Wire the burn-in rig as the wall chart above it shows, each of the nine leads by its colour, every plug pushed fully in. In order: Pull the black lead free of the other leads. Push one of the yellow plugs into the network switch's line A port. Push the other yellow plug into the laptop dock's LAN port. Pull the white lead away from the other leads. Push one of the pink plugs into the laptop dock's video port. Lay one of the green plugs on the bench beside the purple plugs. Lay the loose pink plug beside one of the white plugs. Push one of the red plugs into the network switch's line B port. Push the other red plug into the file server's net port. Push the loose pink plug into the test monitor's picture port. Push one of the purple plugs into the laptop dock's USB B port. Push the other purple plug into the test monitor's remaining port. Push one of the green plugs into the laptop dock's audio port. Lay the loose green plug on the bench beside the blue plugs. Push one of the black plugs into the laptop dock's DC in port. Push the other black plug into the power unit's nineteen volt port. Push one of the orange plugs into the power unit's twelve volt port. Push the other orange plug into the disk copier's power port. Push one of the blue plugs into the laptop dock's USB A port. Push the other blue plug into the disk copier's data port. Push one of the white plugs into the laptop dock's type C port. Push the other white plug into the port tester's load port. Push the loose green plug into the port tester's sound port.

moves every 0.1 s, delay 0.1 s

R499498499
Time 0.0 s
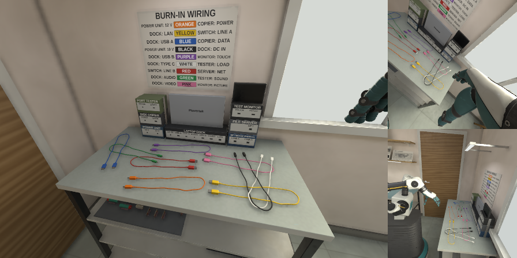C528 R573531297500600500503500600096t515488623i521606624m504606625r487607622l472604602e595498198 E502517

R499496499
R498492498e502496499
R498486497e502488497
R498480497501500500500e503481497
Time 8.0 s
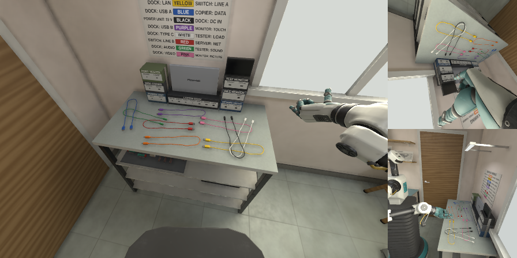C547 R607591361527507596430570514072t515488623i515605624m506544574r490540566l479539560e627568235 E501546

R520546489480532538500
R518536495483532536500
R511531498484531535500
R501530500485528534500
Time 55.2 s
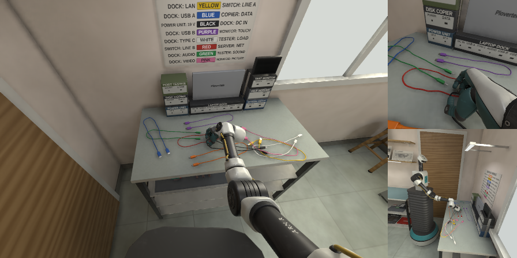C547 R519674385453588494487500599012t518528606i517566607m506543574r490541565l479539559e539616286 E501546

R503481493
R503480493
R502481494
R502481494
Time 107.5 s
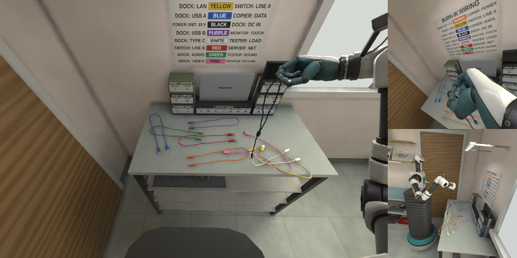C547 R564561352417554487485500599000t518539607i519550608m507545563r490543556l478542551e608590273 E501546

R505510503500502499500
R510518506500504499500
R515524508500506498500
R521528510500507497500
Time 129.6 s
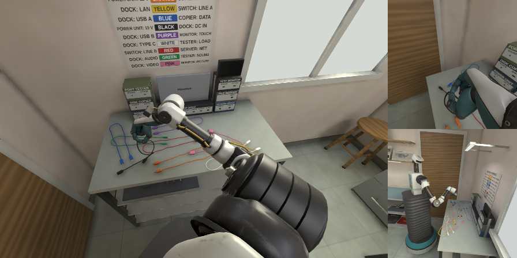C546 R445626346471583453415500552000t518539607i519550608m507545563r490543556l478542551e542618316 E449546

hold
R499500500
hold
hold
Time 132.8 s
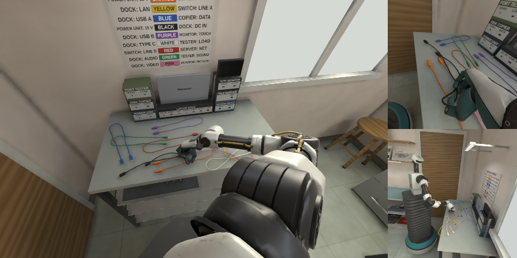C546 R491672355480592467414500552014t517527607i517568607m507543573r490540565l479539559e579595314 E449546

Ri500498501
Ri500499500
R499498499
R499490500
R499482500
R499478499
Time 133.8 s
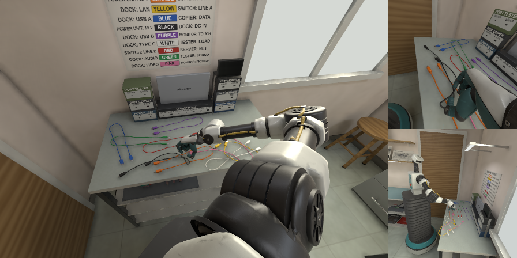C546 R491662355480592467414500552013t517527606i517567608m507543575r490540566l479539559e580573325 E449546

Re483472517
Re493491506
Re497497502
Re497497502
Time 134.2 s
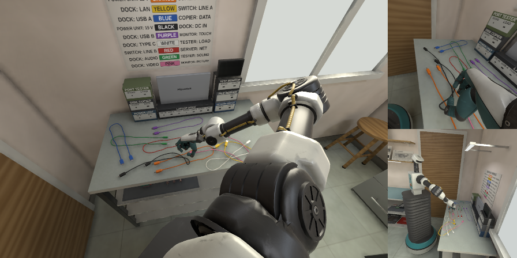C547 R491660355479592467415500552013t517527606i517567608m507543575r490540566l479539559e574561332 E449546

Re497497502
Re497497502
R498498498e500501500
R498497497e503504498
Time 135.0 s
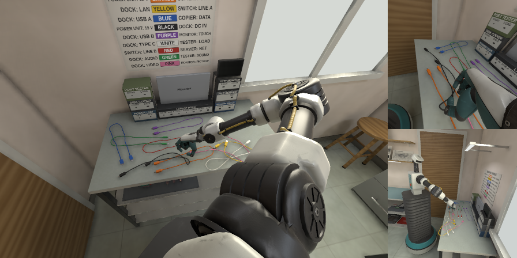C546 R491660355480592467414499552013t517527606i517567608m507543575r490540566l479539559e574562332 E449546

hold
hold
R492493495498499501500
R485488493496497501500t500502500i501497499m500500499r500500499
R481485491495496502500t500500501i500499500m500501500r500500501
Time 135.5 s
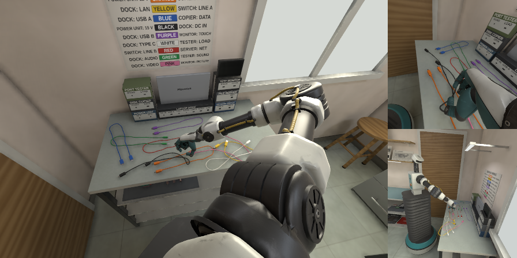C546 R490659355479592466414500551013t517527606i517567608m507543575r490540566l479539559e576564330 E449546

R481485491495496502500t500503499i500497499m500500499r500500499
R482485492496496502500t499500500i500501500m499500500r500500501
R482486493496496503500t500499500
R482486494495496503500t500499501
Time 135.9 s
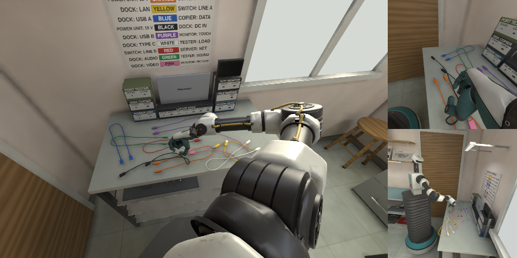C546 R482653351479588458411500545011t517529606i518565607m506543574r490540566l479539559e578576326 E449546

R483487494496496502500
R489491496497498501500
R495496498
hold
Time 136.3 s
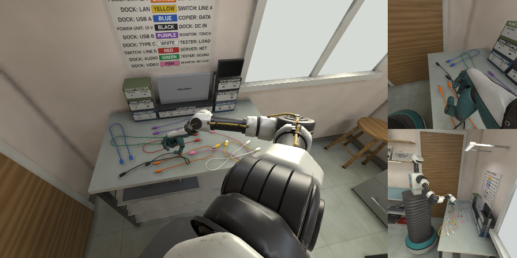C546 R477649349479585452409500541012t517528607i518566607m506543574r490540566l479539559e576585324 E449546

hold
hold
B500496497
B500489493
B499481487
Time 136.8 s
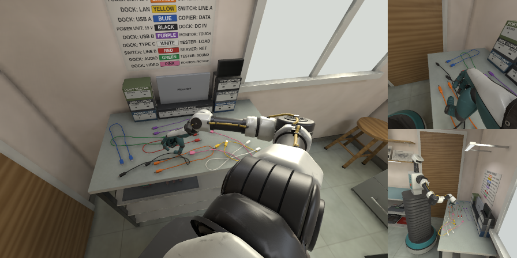C546 R477649350479585452409500542012t517528607i518566607m506543574r490540566l479539559e576586324 E449546

B499474482
B499468478
B498463475
B498458472
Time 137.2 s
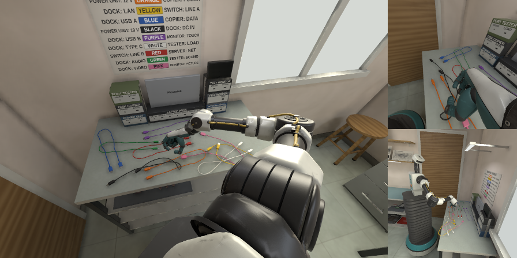C546 R477649350478585452409500542012t517528607i518566607m506543574r490540566l479539559e576586324 E449546

B498455470
B497454468
B497454468
B498455469
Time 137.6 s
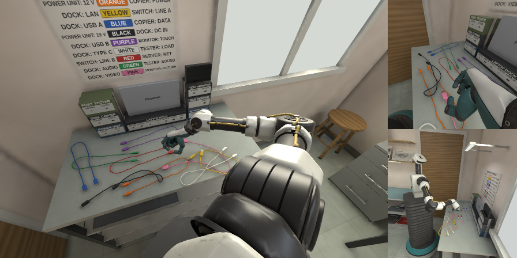C547 R477649350479585452409500542012t517528607i518566607m506543574r490540566l479539559e576586323 E449546

B498458472
B498462474
B498468478
B499474482
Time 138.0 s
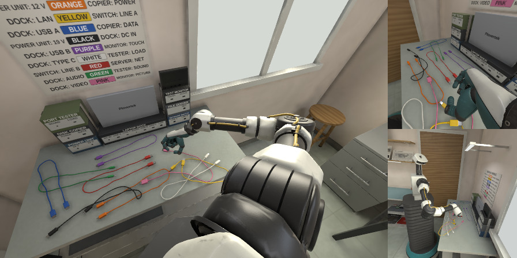C547 R476649349478585452409500542012t517528607i518566607m506543574r490540566l479539559e575586323 E449546

B499481487
B500488492
hold
hold
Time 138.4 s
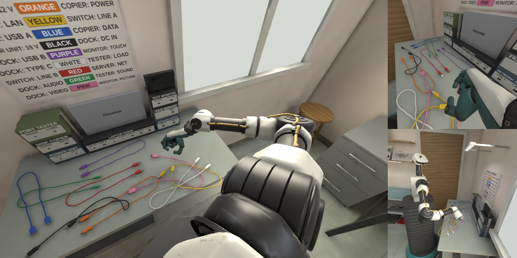C547 R476649349478585452409500542012t517528607i518566607m506543574r490540566l479539559e575586323 E449546

hold
hold
hold
R497506498500502500500
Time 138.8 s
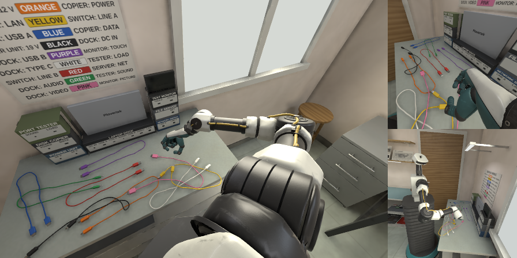C546 R477649349479585452409500542012t517528607i518566607m506543574r490540566l479539559e576586324 E449546

R494514494500504500500
R489523489501507500500
R485530487502510500500
R484533485502511500500
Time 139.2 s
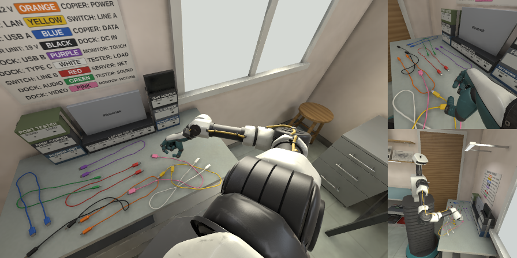C547 R474655347476585454412500547012t517528607i518566607m506543574r490540566l479539559e574597317 E449546

R486531486502510499500
R490523489501508498500
R493516492501505499500
R496507496
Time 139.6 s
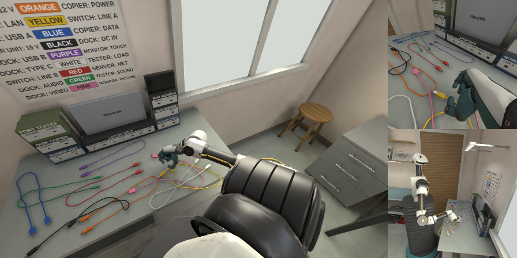C546 R469667342470586459419500559012t517528607i518566607m506543574r490540566l479539559e567618301 E449546

hold
hold
hold
hold
R494505491500503499500
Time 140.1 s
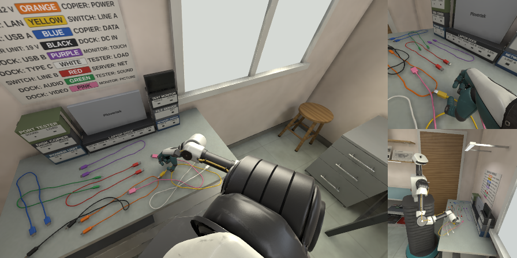C546 R468670342470587460420500560012t517528607i518566607m506543574r490540566l479539559e565620298 E449546

R490510484500504499500
R491512485500503500500
R495511492
R499509497
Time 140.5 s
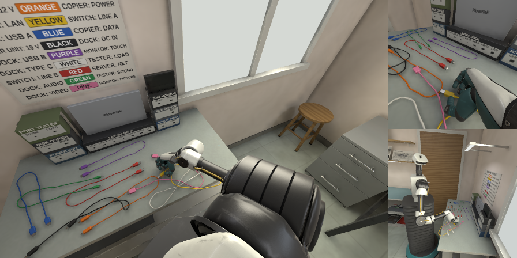C546 R465674337469587461423500563012t517528607i518566607m506543574r490540566l479539559e562625291 E449546

R499505500
R500503500
hold
R499499499
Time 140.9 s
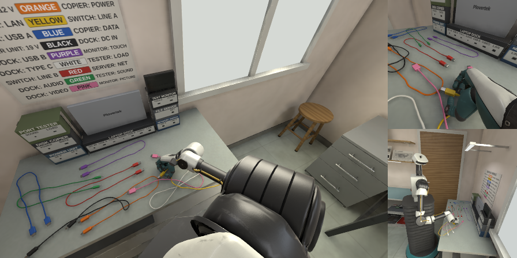C546 R465676337469587461423500563012t517528607i518566607m506543574r490540566l479539559e560627289 E449546

Rt500505500i500496501
hold
Ri500495500
Ri500494500
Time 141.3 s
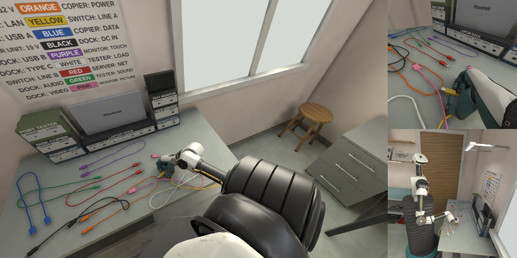C546 R465676337469587461423500563006t517532607i518563608m506543574r490540566l479539559e560627289 E449546

Rt500501500
Rt500502500i501494500
Rt500499499i500498499
Rt501506496i502492495m501500499r500500498l500500499
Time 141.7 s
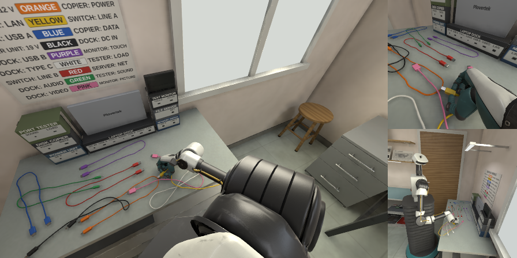C546 R465676337469587461423500563003t517533607i518558609m506543574r490540566l479539559e560627289 E449546

Rt502515491i503486490m501500497r500500497l500500498
Rt503520488i504482487r500500497l501500497
Rm500500497r500500497l501501497
Rt502520488i504480486m500500497r500500497
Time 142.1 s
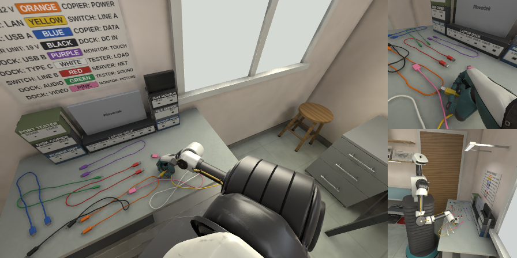C546 R465676337469587461423500563001t518534606i519558608m507543571r490540563l479539557e560627289 E449546

Rm500500497r500500497l500501498
R499497499m500500497r500500497l500500498
R499495499
R500492499m500500497r500501497l500501498
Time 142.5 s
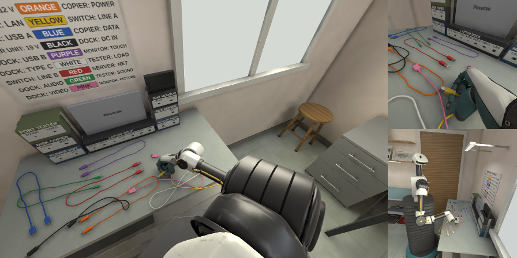C546 R465676337469587461423500563001t518535606i519558608m507543567r490540560l479540554e560627289 E449546

R500491500
R499493500
Rm500501498r499501499l500501499
hold
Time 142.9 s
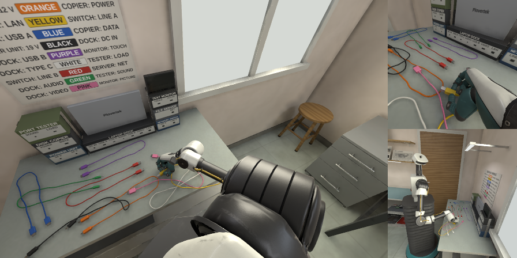C546 R465673337469587461423500563001t518535606i519558608m507543565r490541557l479541552e561626290 E449546

hold
R499492501499502501500t503520488m500501499r500501499l500500499
R499484503498504502500
R498475510497506503500
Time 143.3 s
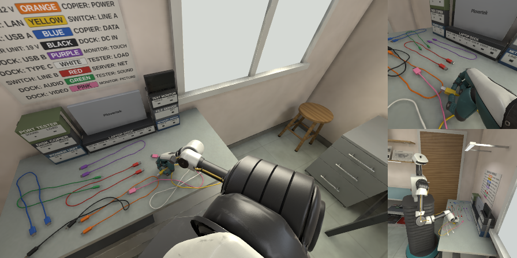C546 R465671337467586461424500565002t518535606i519558609m507545563r490542556l478542551e562625290 E449546

R496470519496508505500
R493474532494512508500
R491481542492516510500
R492492542492516509500
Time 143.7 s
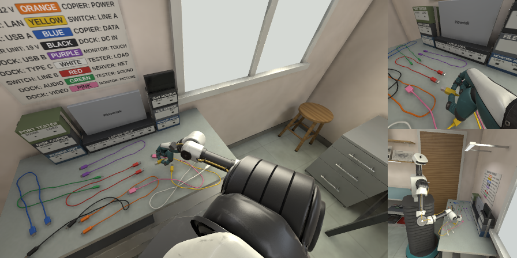C546 R462661348454580461434499575002t518535606i519558608m507545562r490542556l478542551e565619298 E449546

R493498536494514508500
R495501524496510505500
R496501515497507503500
R498500507
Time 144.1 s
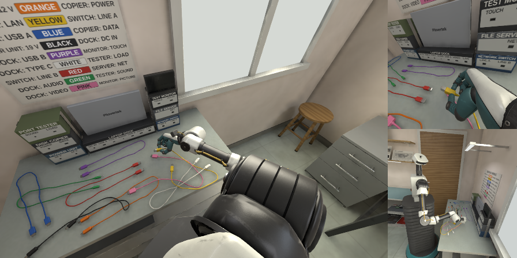C546 R460660361440571464449500586002t518535606i519558608m507545562r490542556l478542551e562619303 E449546

R499499502500501501500
hold
hold
hold
hold
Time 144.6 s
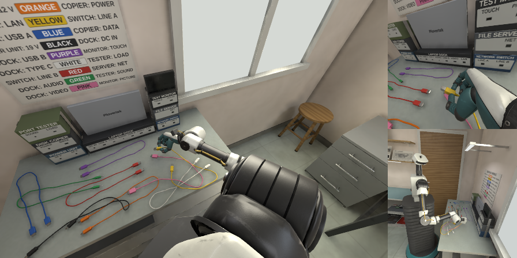C546 R459660363438570464450500587002t518535606i519558608m507545562r490542556l478542551e560620303 E449546

B499499500
B497493500
B494484501
B490476502
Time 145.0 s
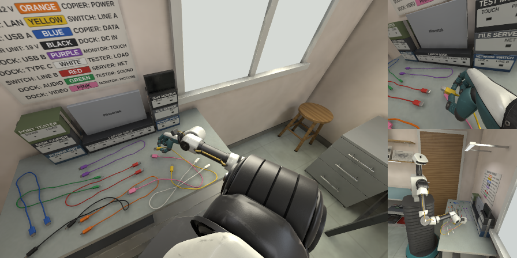C546 R460660363438570464450500587002t518535606i519558608m507545562r490542556l478542551e562620304 E449546

B487471502
B486469502
B488472502
B491479502
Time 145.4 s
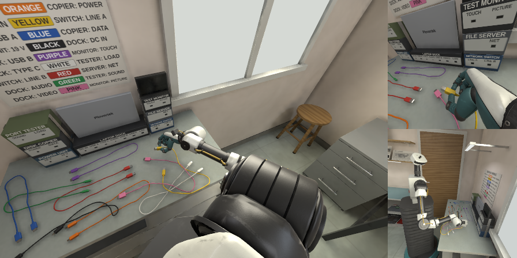C546 R460660363438570464450500587002t518535606i519558608m507545562r490542556l478542551e561619303 E449546

B495488501
hold
hold
hold
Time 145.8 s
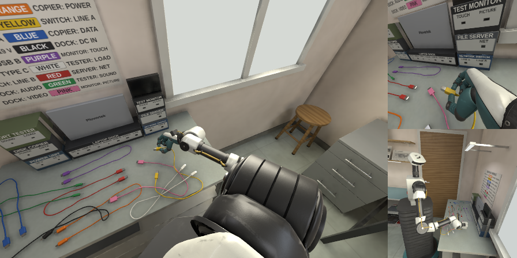C547 R458660362438570464450500587002t518535606i519558608m507545562r490542556l478542551e559620302 E449546

hold
hold
hold
hold
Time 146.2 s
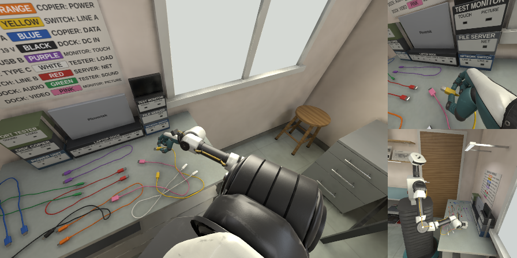C546 R459660363438570464450500587002t518535606i519558608m507545562r490542556l478542551e561620304 E449546

hold
hold
E508501
E532505
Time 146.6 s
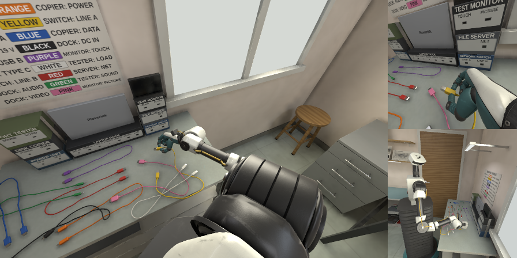C546 R459660362438570464450500587002t518535606i519558608m507545562r490542556l478542551e561620303 E449546

E565511
E596517
E614520
E613520
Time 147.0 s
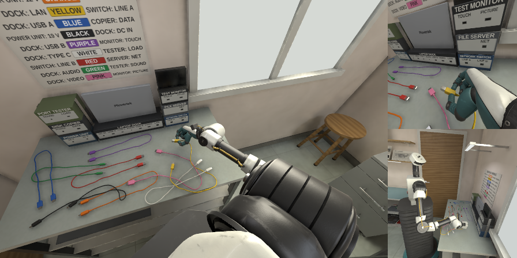C549 R489659369432570478470500595002t518535606i519558608m507545562r490542556l478542551e575619289 E461548

E592516
E559510
hold
hold
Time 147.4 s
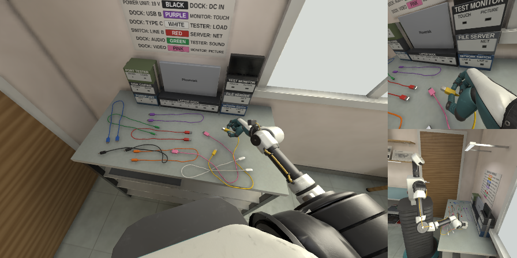C553 R547658363429570508511500599002t518535606i519558608m507545562r490542556l478542551e594617255 E485552

Ri505479484r500501500
hold
hold
hold
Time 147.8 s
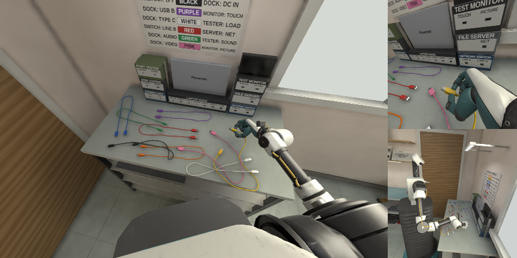C553 R553658361429570511515500599002t518534606i518558608m507545562r490543556l478542551e595617251 E487552

R501497501498502502500
R503495503495504505500
R506493505491506508500
R508491506488508511500
